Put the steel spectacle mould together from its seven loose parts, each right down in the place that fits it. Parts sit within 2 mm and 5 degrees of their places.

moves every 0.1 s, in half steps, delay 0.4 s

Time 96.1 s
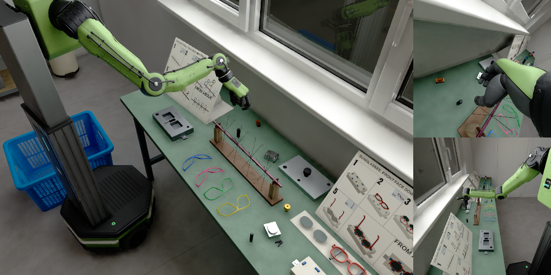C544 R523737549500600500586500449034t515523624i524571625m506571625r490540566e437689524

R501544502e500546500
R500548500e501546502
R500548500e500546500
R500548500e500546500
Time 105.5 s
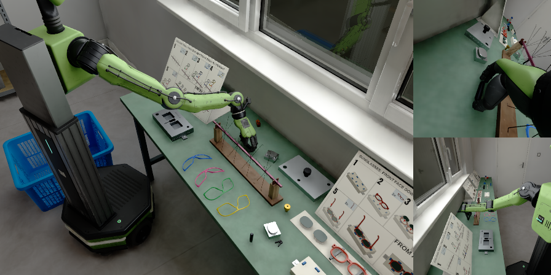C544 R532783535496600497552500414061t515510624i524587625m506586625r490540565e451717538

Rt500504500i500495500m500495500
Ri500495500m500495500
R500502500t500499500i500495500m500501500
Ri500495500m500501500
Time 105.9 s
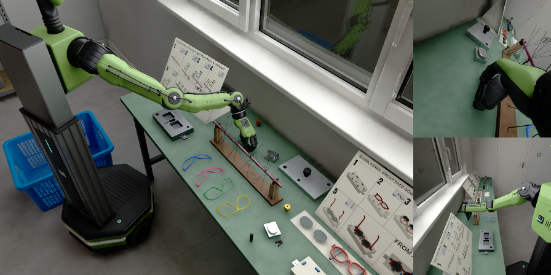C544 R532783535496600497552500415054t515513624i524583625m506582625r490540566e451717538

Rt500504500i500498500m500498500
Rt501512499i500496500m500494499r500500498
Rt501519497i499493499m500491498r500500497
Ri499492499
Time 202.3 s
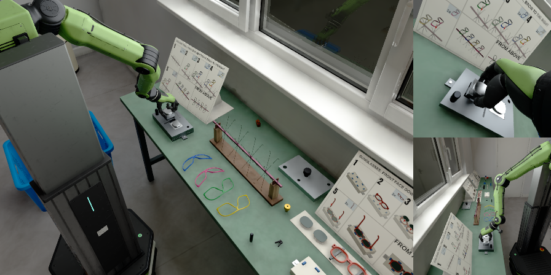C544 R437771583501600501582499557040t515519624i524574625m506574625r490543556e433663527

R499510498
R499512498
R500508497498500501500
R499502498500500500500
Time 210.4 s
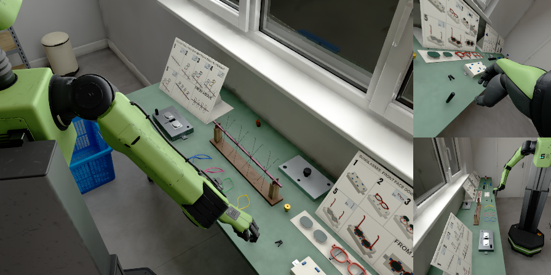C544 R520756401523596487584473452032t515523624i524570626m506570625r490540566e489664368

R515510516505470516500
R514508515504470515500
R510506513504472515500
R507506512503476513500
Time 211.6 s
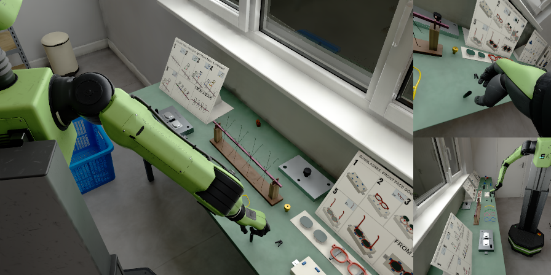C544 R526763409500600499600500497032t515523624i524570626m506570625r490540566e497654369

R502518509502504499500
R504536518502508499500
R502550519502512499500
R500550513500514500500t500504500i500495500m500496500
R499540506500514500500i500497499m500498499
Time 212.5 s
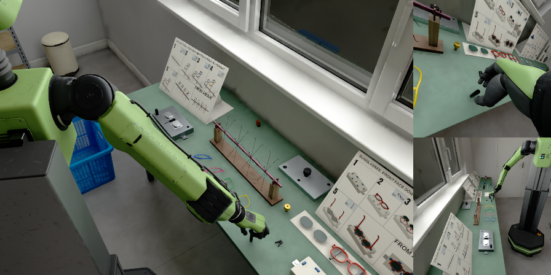C544 R526772412500600500599500490031t515524624i524569626m506569625r490540566e490665371

Rt500502500i500497500m500497500
Rt500502500i500495500m500496500
Rt500504500i500494500m500495500
Rt500504500i500495500m500495500
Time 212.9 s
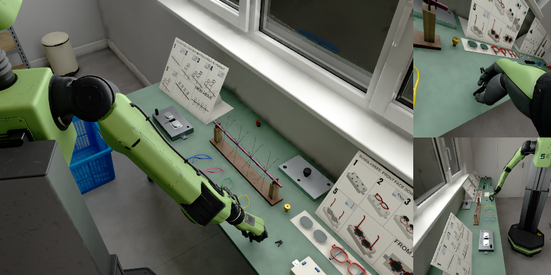C544 R526776412500600500599500484020t515530624i524564625m506565625r490541565e487669373

Rt500503500i500495500m500495500
Rt500504500i500494500m500495500
Rt500504500i500494500m500495500
Rt499500500i500497500m500495500
Rt500503499i499497499m500499499
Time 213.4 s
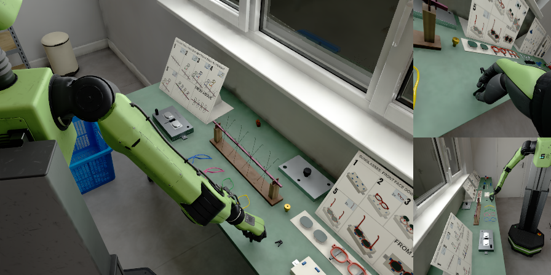C544 R526776412500600500599500485012t515533624i523559626m506560625r490540566e487669373

Rt501511497i499495498m499497498r500500498
Rt501514495i499495497m499496497r500500497
hold
Rt502512496i498494498m500493497r500500497
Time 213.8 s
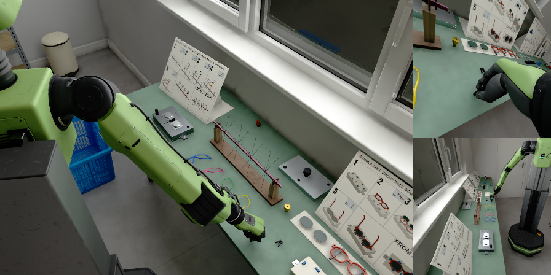C544 R526776412500600500599500485006t515534625i524554626m506555626r490540566e487669373

Ri498493498r500500497
hold
Rt501511497r500500497
hold
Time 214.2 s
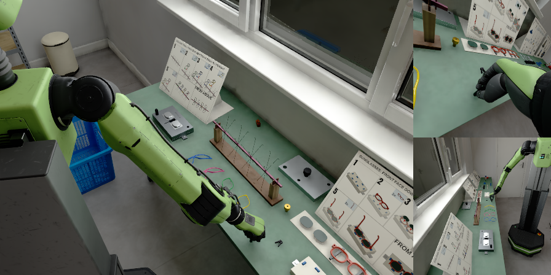C544 R526776412500600500599500485002t515537624i524553625m506556625r490540563e487669373

R500494500500498500500
R503472500499490498500m500494497r500501498
R503444500499482498500
R501416502500476497500
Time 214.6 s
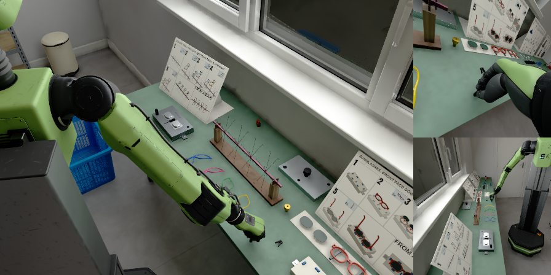C544 R526776412500600500599500485002t515537624i524552626m506555625r490540560e487669373

R496406508500476497500t502512496r500501499
R487418533499486493500t502514495i498493497m499493496
R480438556500498487500t502516494i498492497m499492496r500501499
R476450570501508482500r500501499
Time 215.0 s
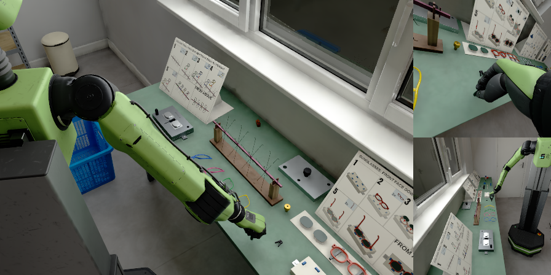C544 R527770412501600500600499491002t515537624i524552626m506555625r490541557e491663371

R474454568500512480500
R474452564499516483500m500491496
R473448557499516483500
R475448550499514486500
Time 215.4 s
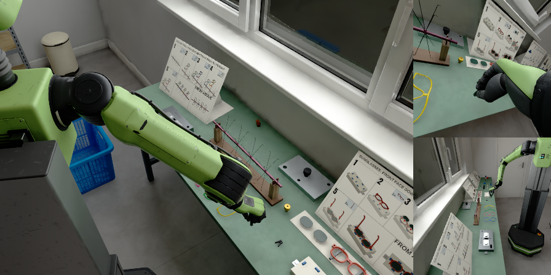C544 R525753418506600500600494501002t515537624i524552625m506555625r490542556e502648373

R476450541497514487500
R481456530498512491500
R483466521499508493500t502513495m499492496
R492480509499504496500t501512496i498493497
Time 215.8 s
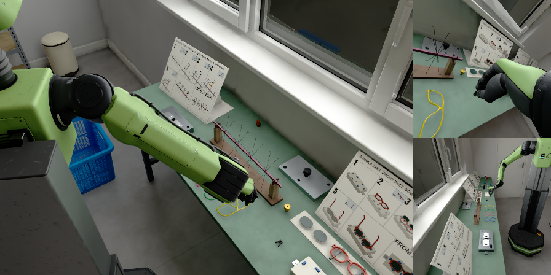C544 R520743431519598499598481491001t515538624i524552625m506555625r490543556e500655378

R498492504t501510497i498494498m500493497
hold
R500500500
B500500501
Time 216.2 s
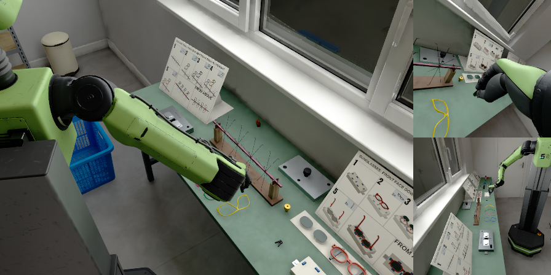C544 R516734438526596496595473484001t515538624i524552625m506555625r490543556e499659382

B504500509
B510500525
R498500504 B518501543
R497500510 B524501557
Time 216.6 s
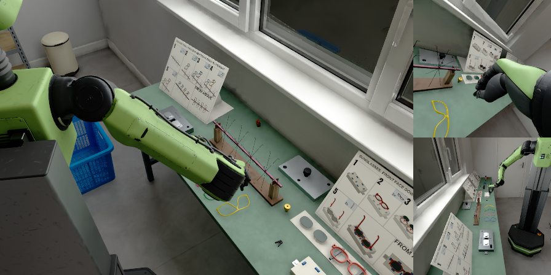C544 R516733438527596495595473483002t515537624i524551626m506555626r490543556e499659383

B527502565
B528502568
R497498500 B527502565
B523501554
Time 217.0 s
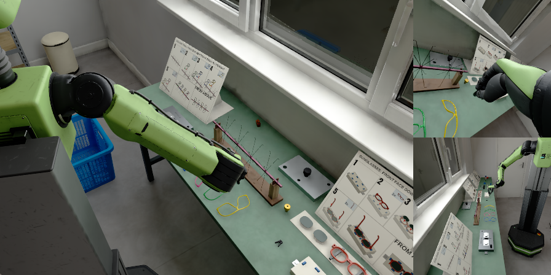C544 R512733449527596497596473489002t515537624i524551626m507555626r490543556e498659393

B517501541
R502500496 B510500525
hold
R504500492
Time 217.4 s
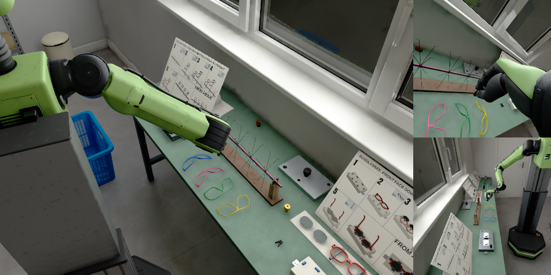C544 R494733484527596502596473508002t515537624i524551626m507555626r490543556e491660425

hold
hold
hold
R499492531500494497500
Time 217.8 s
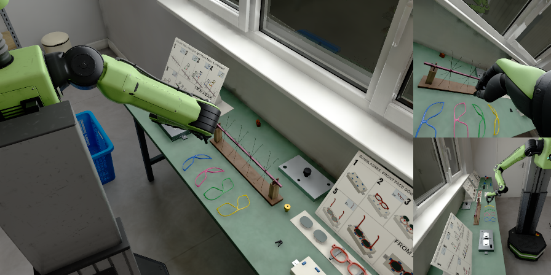C544 R484733497527596504595473516002t515537624i524551626m507555626r490543556e487660438

R504482560500488497500
R505472585502484496500
R505464595504482495500t502511497m499492496
R508456601502480493500
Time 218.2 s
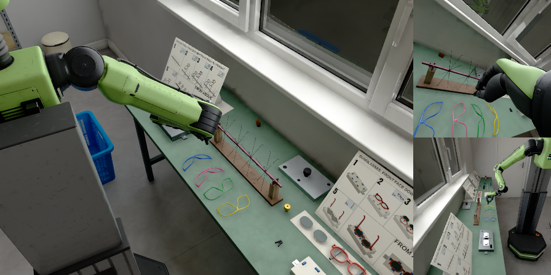C544 R485733496527596504595473516002t515537624i524551626m507555626r490543556e487659438

R509454597502480493500t502512496
R511464595501482494500t502511496
R510480594497484500500t502512495i498494497m500492495
R499520587492486509500t502514495i497493497m500491495
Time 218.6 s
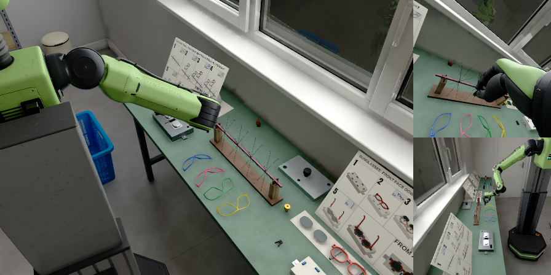C544 R486728512529595508592470525001t515537624i524551626m506555625r490543556e486659446

R485554578488484517500t502515495i497492497m500490495
R469572567488482520500
R455572563489480521500m499491495
R443570560490480520500t502515494
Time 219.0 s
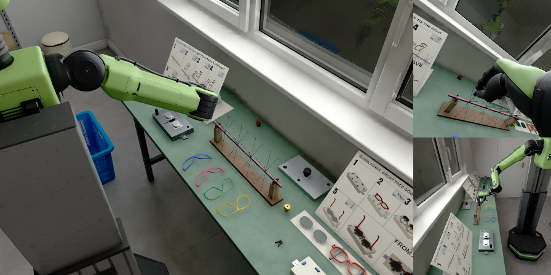C544 R488722532531595511587467537001t516537624i524552625m506555625r490543556e484659455

R434564559492478519500
R426558555494476518500
R425556551495474516500
R438556538497472512500
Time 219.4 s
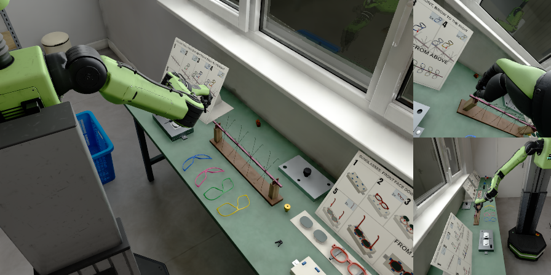C544 R482734547517598505585483549001t516538624i524552626m506555625r490543556e471672462

R458556525498472507500
R479550509500476503500
R493538501501484502500
R500522497501492502500t501514495m500490495
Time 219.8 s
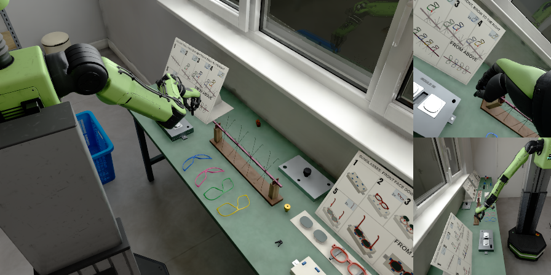C544 R468747559504600501577496563001t516538624i524552626m505555625r490543556e456679471

R499508498
hold
hold
hold
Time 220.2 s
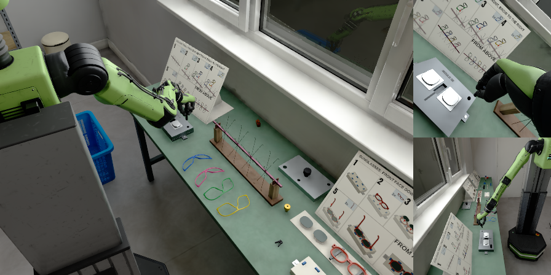C544 R462757562501600500566499575001t516538624i524552626m505555625r490543556e449682474

R500510500e502510499
R500524500e502526499
R500536500e502538499
R498534501e502538499
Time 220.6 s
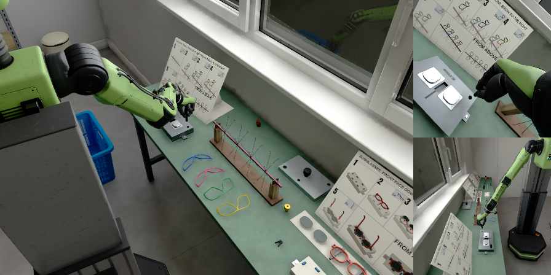C544 R462758562501600501565499576001t516538624i524552626m505555625r490543556e449682474

R500522500t500514495e502524499
hold
hold
hold
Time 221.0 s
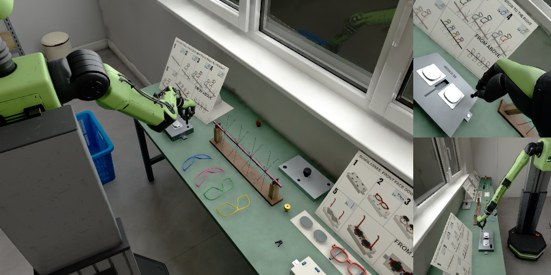C544 R462764562501600501565499576001t516538624i524552626m505555625r490543556e449686474

hold
hold
hold
hold
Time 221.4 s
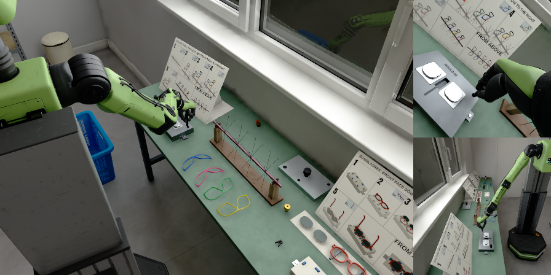C544 R462766562501600501565499576001t515538624i523552626m505555625r490543556e449689474

Rt499509497i499494497m501493496
hold
Rm500493497
R500500500502496499500t500510497i498495498
R500502500502492499500
R500502500503490498500
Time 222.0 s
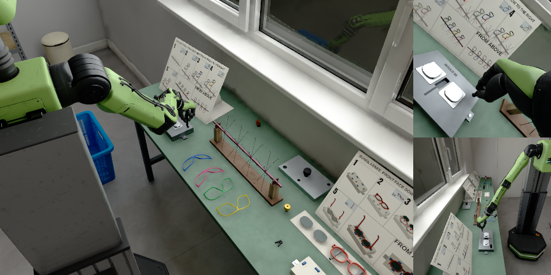C544 R462766562501600501565499576001t515537624i524551625m506555625r490543556e449689474

R500502500504490499500
R500502500504490499500
R499502498504490499500
R499502498504490499500
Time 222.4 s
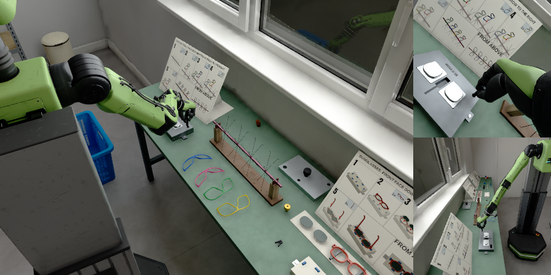C544 R462766562501600502562498578001t514537624i524551625m506555625r490543556e449689473

R500502500504490499500t502511496m500492496
R500502500503492498500
hold
R499504498500498500500
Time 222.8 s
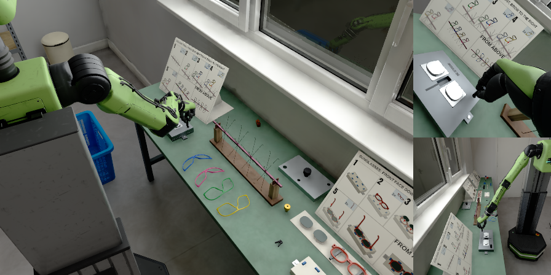C544 R462766562502600505556495582001t514537624i524551625m506555625r490543556e451689471

R500512500500498500500
R499520498500496500500
R499522498500494500500
R498518501500494500500
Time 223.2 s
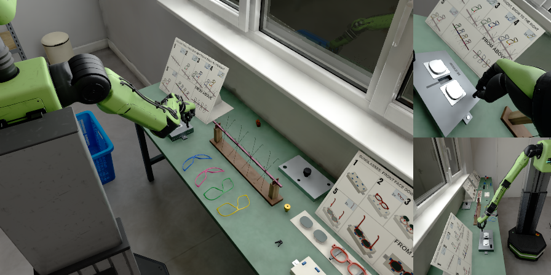C544 R462767562503600507552493585001t514537624i524551625m506555625r490543556e451690470

R498516501500496500500
R498512501
R498506501500498500500
hold
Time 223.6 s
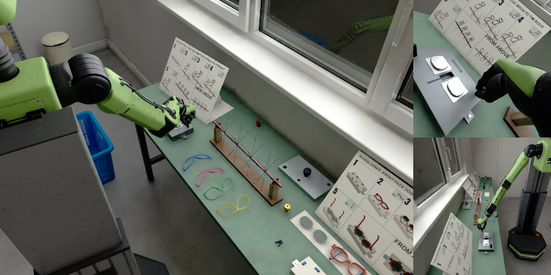C544 R462771562502600507549493587001t514537624i524551625m506555625r490543556e450690471

hold
Rt502509498i499497499m500494497
Rt501503499i500499499m500498499
Rt500499500i500501500m500501500
